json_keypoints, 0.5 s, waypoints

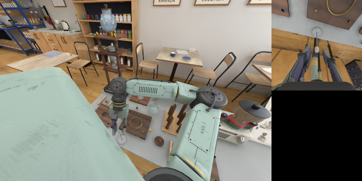R 294 280 138, -32 -27 -91, 64 -76 0, 36. Base. Head 48 42. Camera 212 62 615, 50 55 -67, 74 -67 0
{"arm": {"points": [332.2, 312.7, 247.2, 275.5, 301.4, 138.4, 311.8, 258.3, 138.5]}, "base": [0.0, 0.0, 0.000], "head": [0.833, 0.730]}

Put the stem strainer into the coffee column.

{"arm": {"points": [332.1, 312.4, 243.0, 284.7, 291.1, 133.9, 303.1, 269.2, 133.9]}, "base": [-0.1, 0.0, 0.000], "head": [0.830, 0.730]}
